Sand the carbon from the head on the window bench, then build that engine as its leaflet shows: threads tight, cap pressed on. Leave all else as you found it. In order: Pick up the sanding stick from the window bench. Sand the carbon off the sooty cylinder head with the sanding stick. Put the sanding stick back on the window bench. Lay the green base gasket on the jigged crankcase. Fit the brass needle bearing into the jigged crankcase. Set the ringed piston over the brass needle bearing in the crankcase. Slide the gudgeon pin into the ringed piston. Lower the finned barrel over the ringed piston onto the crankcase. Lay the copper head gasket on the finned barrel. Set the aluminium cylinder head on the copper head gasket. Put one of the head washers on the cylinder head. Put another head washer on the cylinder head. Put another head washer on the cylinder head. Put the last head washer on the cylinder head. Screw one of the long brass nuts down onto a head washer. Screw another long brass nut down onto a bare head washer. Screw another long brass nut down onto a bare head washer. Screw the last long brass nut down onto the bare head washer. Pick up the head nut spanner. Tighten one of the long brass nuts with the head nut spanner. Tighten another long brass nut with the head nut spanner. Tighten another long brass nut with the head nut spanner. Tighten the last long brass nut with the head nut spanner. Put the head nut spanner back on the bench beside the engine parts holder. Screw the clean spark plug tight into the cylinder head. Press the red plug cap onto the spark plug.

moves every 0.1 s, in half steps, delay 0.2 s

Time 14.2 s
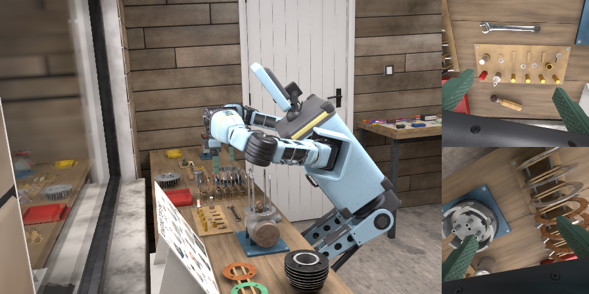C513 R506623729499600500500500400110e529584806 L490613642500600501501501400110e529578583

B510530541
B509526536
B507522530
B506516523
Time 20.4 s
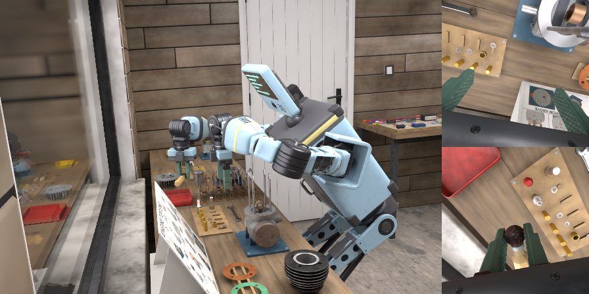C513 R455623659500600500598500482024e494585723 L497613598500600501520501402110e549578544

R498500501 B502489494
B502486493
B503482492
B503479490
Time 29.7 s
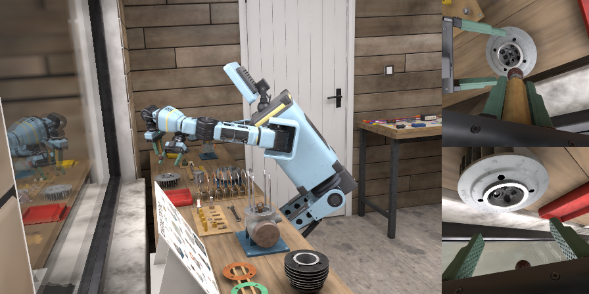C513 R421635768464567435588500452091e498611854 L415619757511597520453523415025e478582716

R492540496484502509500 L507548525e498520491
R496532498489500506500 L509540521
R499526498 L507530515
R499514498 L503516508
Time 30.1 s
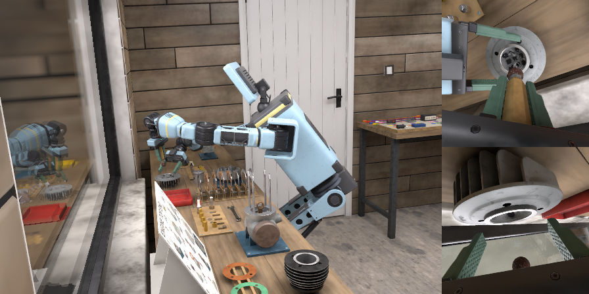C513 R419646767460555427588500452086e501622855 L417630762511597520453523415025e477587714

hold
L500500500
hold
R500500500500500500460
R500500500500500500460
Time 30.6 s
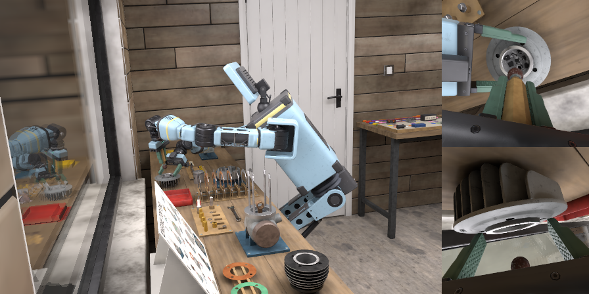C513 R419648766460554426588499452086e502625855 L418633764511597520453523415025e477589713

R500500500500500500460
R502500499500500500460
R502504499500500500490
R502508499500500500490
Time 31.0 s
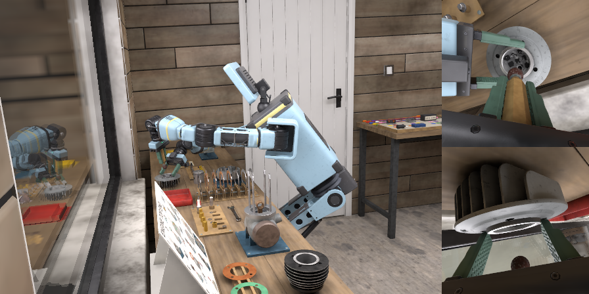C513 R419648766460554426588500452069e502625855 L418633764511597520453523415025e477589713

R500514500500500500490
R500518500
R500520500
R502522499
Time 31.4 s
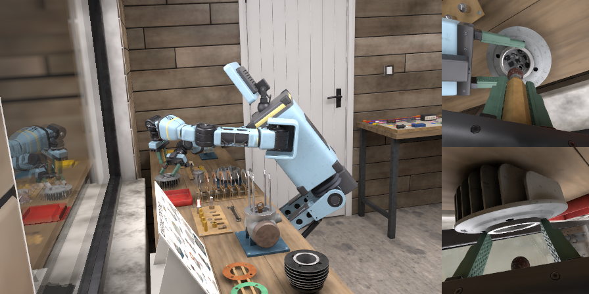C513 R419648766459553426588499452069e502626855 L418633764511597520453523415025e477589713

R502524499
R502526499
hold
hold
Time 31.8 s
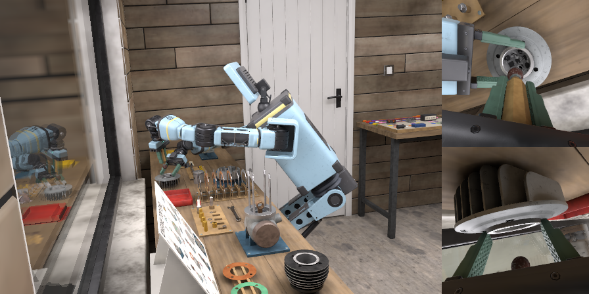C513 R419648766459552425587500451069e502626855 L418633764511597520453523415025e477589713

hold
L497500500
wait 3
L504522505
L509542508
L509548508
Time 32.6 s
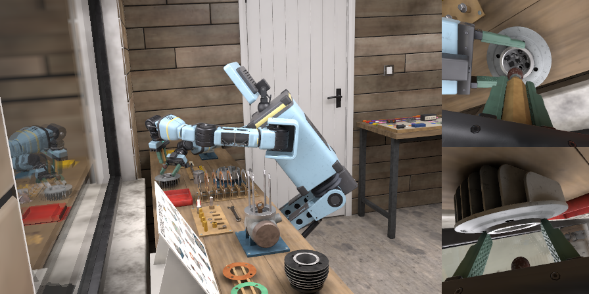C513 R419648766458552425587500451069e502626855 L418633764510597520453523415025e477589713

L507542510
L505536506
L501532502
L499530498
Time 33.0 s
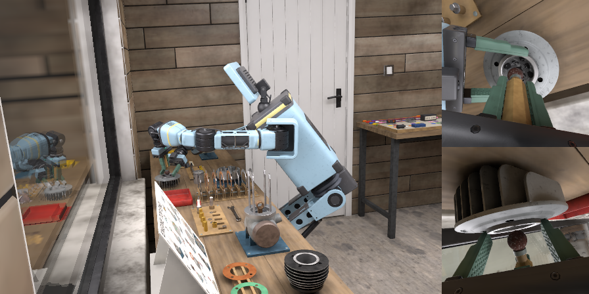C513 R419648766458552425587500451069e502626855 L420643766511597520453523415025e477594711

L500528500
L498516501
hold
hold
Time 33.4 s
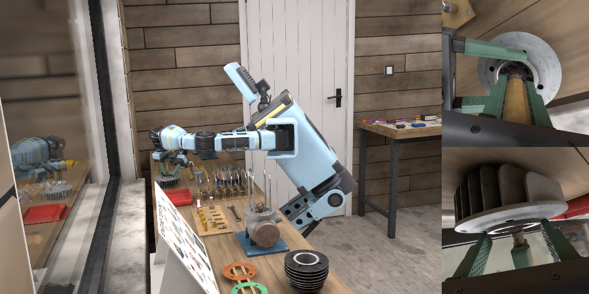C513 R419648766458552426587500451069e502626855 L421647766510597520453523415025e477598710

L496510501
R502526499505498496500 L492510499
L494508495
L501508484
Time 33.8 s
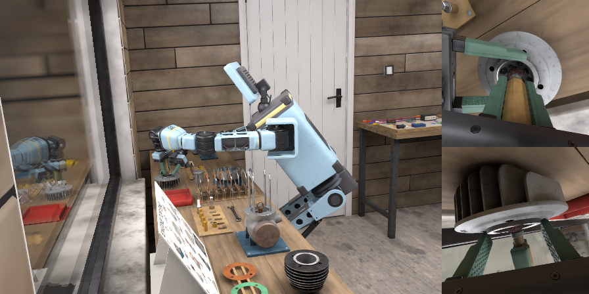C513 R419648766458552426587500451069e502626855 L421647766511597520453523415025e477598710

L509508488
L515508506
L509508518
L493510523
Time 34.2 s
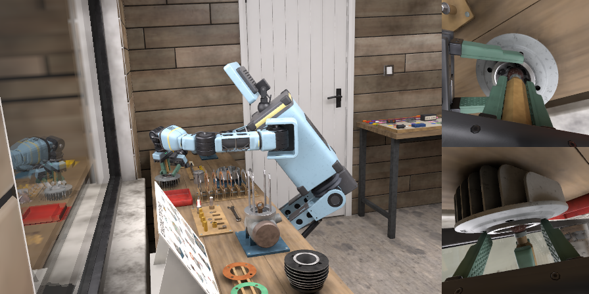C513 R419648766458552426587500451069e502626855 L421647765509597521453523415025e477598707

L480510513
L477508493
L487506480500500500500
L506506475
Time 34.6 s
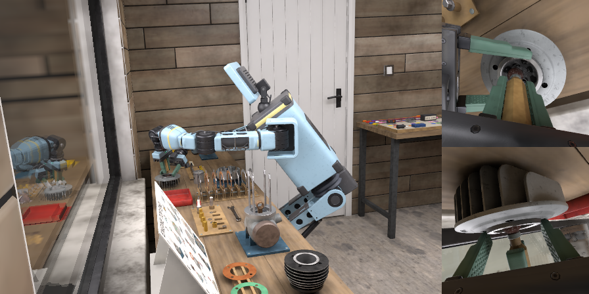C513 R419648766458552426587500451069e502626855 L420647767511597520453523415025e477598712

L519506488
L520508507
L510508520
L491510524
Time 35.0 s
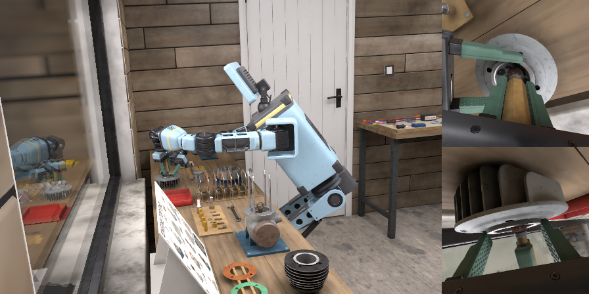C513 R419648766458552426587500451069e502626855 L421647764510597520453523415025e477598708

L480510513
L477508493
L487508480
L507506477
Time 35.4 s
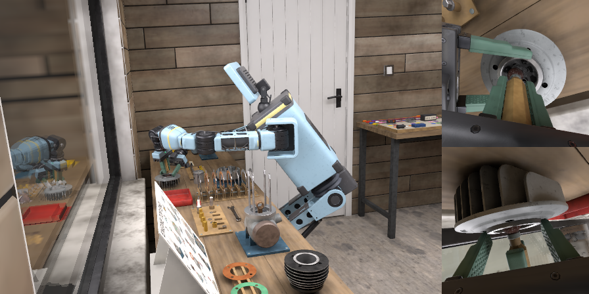C513 R419648766458552426587500451069e502626855 L420647767511597520453523415025e477598713

L519508488
L520508507
L510508520
L493510523
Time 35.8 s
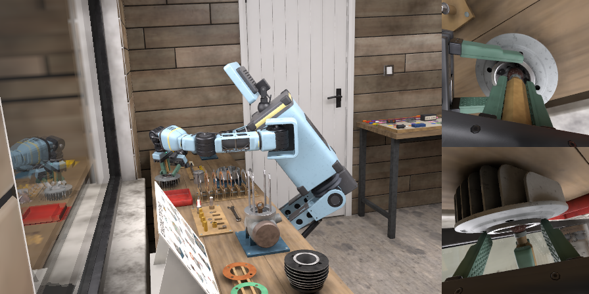C513 R419648766458552426587500451069e502626855 L421647765510597520453523415025e477599708

L478510511
L477508493
L488508481
L507506477
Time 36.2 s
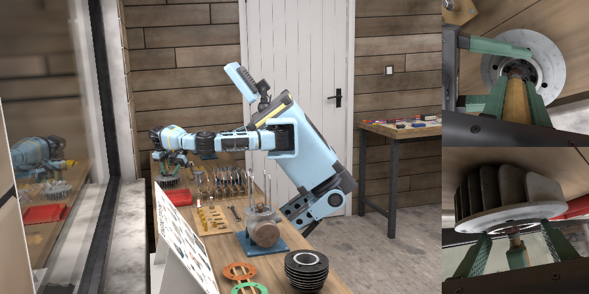C513 R419648766458552426587500451069e502626855 L420647767511597520453523415025e477598713

L517508487
L520508507
L510508520
L493510523
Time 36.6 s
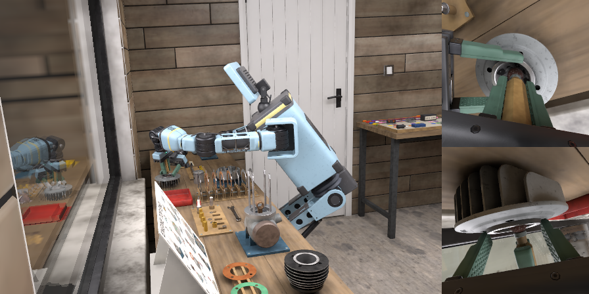C513 R419648766458552426587500451069e502626855 L421647765510597521453523415025e477599708

L478510511
L477508493
L488508481
L506506475
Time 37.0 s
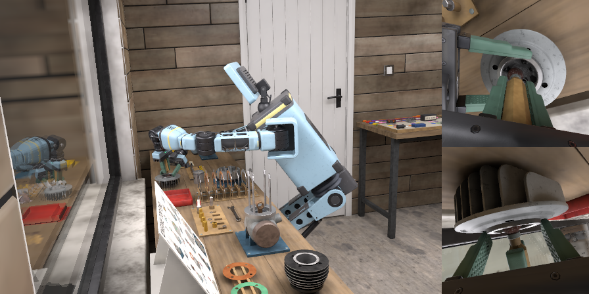C513 R419649766458552426587500451069e502626855 L420647767511597520453523415025e477599713

L519506488
L520508507
L510508520
L493510523
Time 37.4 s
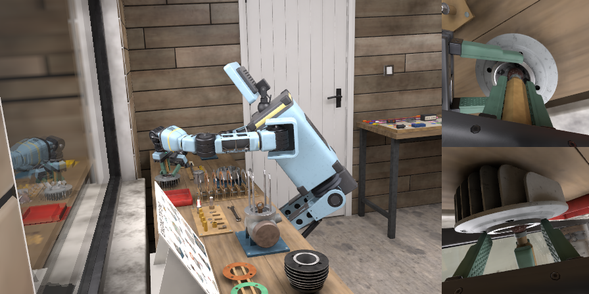C513 R419649766458552426587500451069e502626855 L421647765510597520453523415025e477600708

L480510513
L477508493
L487506480
L507506472
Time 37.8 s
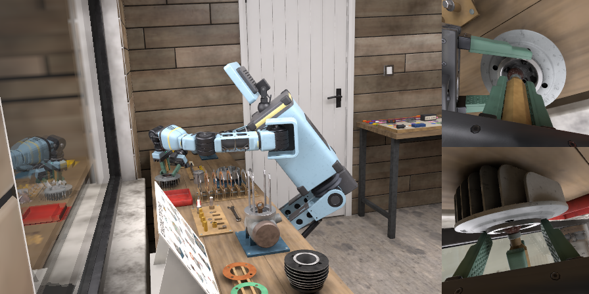C513 R419649766458552426587500451069e502626855 L420647767511597520453523415025e477599713

L523506485
L528508511
L513510527
L487510533
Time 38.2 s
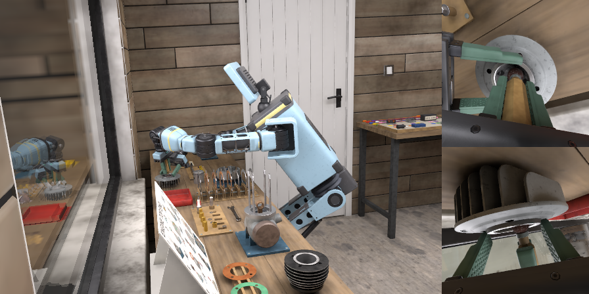C513 R419649766458552426587500451069e502626855 L422647764510597521453523415025e477600707

R500526500 L478510527
L485510517
hold
hold
